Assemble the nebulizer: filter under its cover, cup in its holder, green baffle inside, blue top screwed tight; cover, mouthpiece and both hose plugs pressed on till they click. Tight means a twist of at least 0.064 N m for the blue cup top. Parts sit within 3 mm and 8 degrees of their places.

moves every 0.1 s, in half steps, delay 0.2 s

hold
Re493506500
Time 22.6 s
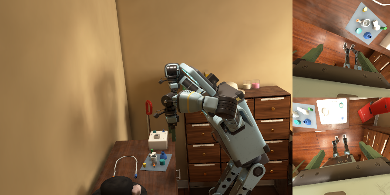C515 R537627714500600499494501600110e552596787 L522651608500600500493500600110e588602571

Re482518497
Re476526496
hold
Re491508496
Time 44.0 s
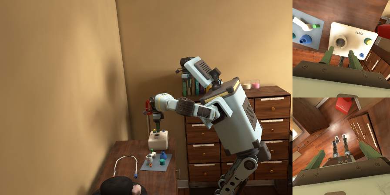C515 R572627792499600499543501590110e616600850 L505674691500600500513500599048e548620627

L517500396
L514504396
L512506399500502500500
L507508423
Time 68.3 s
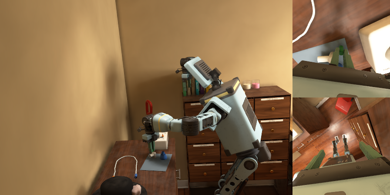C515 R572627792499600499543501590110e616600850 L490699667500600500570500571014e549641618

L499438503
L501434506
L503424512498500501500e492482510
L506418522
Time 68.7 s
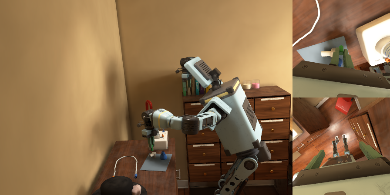C515 R572627792499600499543501590110e616600850 L490687667500600500570500571014e549638619

L509412534499502498500
L512408547
L517418567500502500500
L523440584500502500500
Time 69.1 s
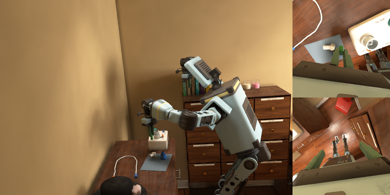C515 R572627792499600499543501590110e616600850 L492668674500600500571500570014e546630624

L524470595
L523494593500502500500e472474547
L515520561e480494528
L507536524
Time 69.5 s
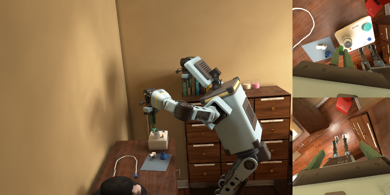C515 R572627792499600499543501590110e616600850 L497660696500600499572501569014e541621634

L502526503
hold
hold
L500500500
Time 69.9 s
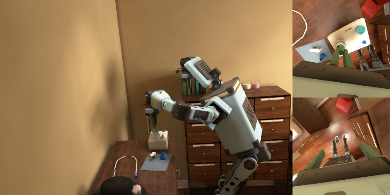C515 R572627791499600499543501590110e616600850 L498664697500600500572500569014e540622634

hold
hold
hold
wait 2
L501504497
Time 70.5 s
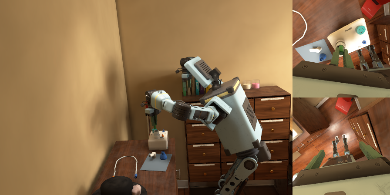C515 R572627792499600499543501590110e616600850 L498664697500600500572500569014e540622634

L503506493
L505508492
L506508494
L506508494
L506508494
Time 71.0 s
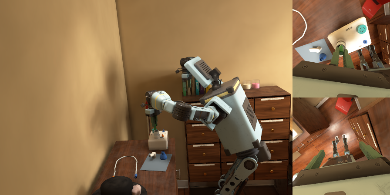C515 R572627792499600499543501590110e616600850 L498666696500600500572500569014e541623633

L503508493
L504508495
L503510498
L502510499
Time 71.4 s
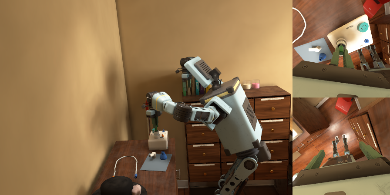C515 R572627792499600499543501590110e616600850 L499667694500600500572500569014e541624631

L500512500
L500512500
L499510498
L499510498
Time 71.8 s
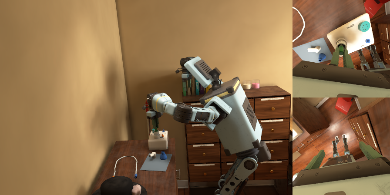C515 R572627792499600499543501590110e616600850 L500670694500600500572500569014e541625631

L500512500
L500512500
L500512500
L500510500
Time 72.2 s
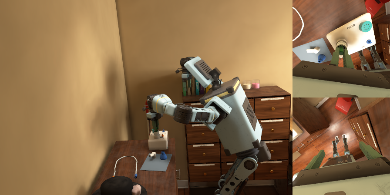C515 R572627792499600499543501590110e616600850 L500672694500600500572500569014e541626630

L500506500
hold
hold
L500502500500500500514
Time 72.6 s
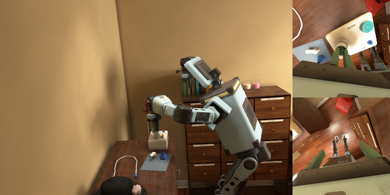C515 R572627792499600499543501590110e616600850 L500674694500600500572500569014e541626630

hold
hold
hold
hold
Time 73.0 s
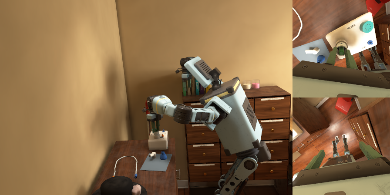C515 R572627792499600499543501590110e616600850 L500674694500600500572500569028e541626630

hold
L500480500
L501460497
L502458485500492500500
L505474466500478500534
L508506439499462498500
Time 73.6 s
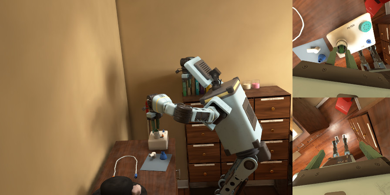C515 R572627792499600499543501590110e616600850 L500667693500600500571500571028e542624630

L510534419499450498500
L509546410500444500500
L511546409500442500500
L514544410498440501500
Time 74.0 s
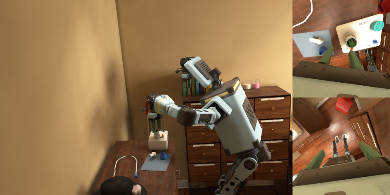C515 R572627792499600499543501590110e616600850 L502671680501600500547500588062e550633620

L512544411498442501500
L510544415500444500500
L509544422500450500500
L507542449500468500500
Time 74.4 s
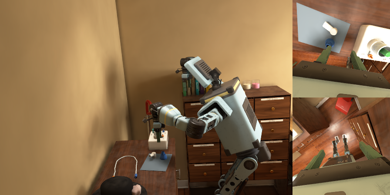C515 R572627792499600499543501590110e616600850 L505682658500600500500500600062e560648610

L503536477500486500500
L500520493
hold
L500500500
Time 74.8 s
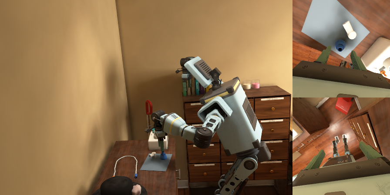C515 R572627792499600499543501590110e616600850 L506689651500600501484500599062e565656608

hold
hold
L500500500500498500500
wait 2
L505510501498496501500
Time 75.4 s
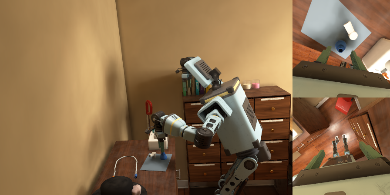C515 R572627792499600499543501590110e616600850 L506690651500600500484500599062e565656608

L511522503498490501500
L510532501e510508497
L504538500e510506497
L502542499e506508499
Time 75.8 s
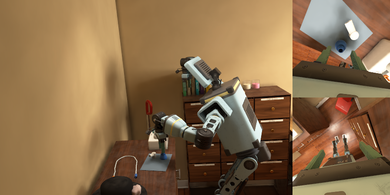C515 R572627792499600499543501590110e616600850 L507693651500600499480500598062e567657607

L500542500e506508499
L500536500e507502496
L500528500e504504500
L500520500
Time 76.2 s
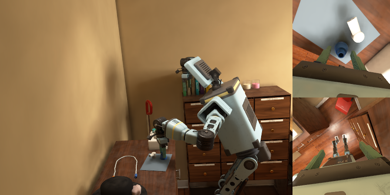C515 R572627792499600499543501590110e616600850 L508701651500600499480501598062e568658606

hold
hold
L500498500500498500500
L502498499500498500479
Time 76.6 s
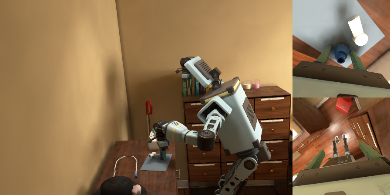C515 R572627792499600499543501590110e616600850 L508705651500600499480501598062e569659606

hold
L500500500
hold
hold
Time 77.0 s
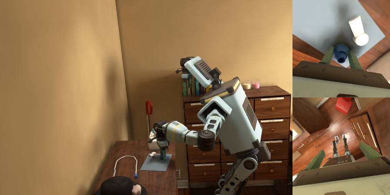C515 R572627792499600499543501590110e616600850 L508705651500600499479501598045e569659606

hold
L500480500
L500460500
L500446504
L500440507500498500500
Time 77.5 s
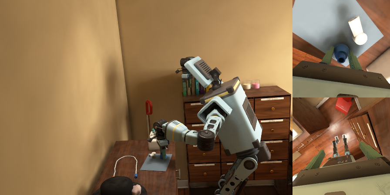C515 R572627792499600499543501590110e616600850 L508700651500600499479500598045e568658606

L497440518500486500500
L495442534499468498500
L489444556499448498500
L486444574500434500500
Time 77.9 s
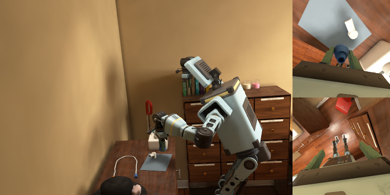C515 R572627791499600499543501590110e616600850 L507688655500600499468501595045e563653608

L484444582500428500500e449432535
L485442584503426501500
L485444584503426501500
L484442582501426502500
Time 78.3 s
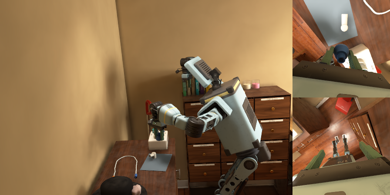C515 R572627792499600499543501590110e616600850 L504675672501600499425501566045e552638616

L485450577500428500500
L487460568500436500500
L492490545500458500500
L496516521501482502500
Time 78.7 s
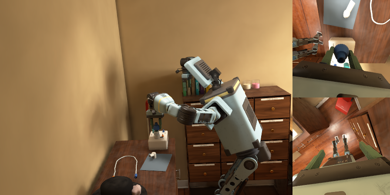C515 R572627792499600499543501590110e616600850 L500664689500600500402501520045e545623628

L498520504502494499500
hold
L500500500500500500500
hold
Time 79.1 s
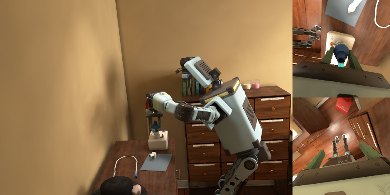C515 R572627791499600499543501590110e616600850 L500667691501600500401501511045e543622630

L500500500
hold
hold
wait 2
L501504502e497508499
